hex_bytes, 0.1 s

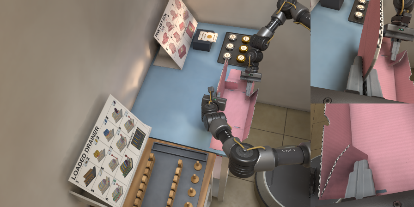R 328 1497 1022, -20 68 -70, -96 0 28, 0. L 143 1326 912, 28 50 82, 95 1 -33, 3. Base. Camera 2382, -11 83 55, 99 13 0

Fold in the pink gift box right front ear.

8037FB808800800800FED800800800800800800FF2800800800
